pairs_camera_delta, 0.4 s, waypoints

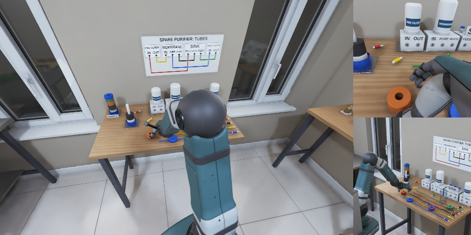R -139 86 835, -57 53 63, 29 -59 75, 72, tips 15 2 125, 21 89 125, 4 89 125. Base. Camera 636, 0 -79 -62

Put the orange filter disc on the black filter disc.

position x=-18 y=+15 z=+25 rotation rx=+0.0 ry=-1.0 rz=-0.9 grip=-12 thumb thumb_x=+0 thumb_y=+4 thumb_z=+0 index index_x=+0 index_y=-8 index_z=+0 middle middle_x=+0 middle_y=-8 middle_z=+0
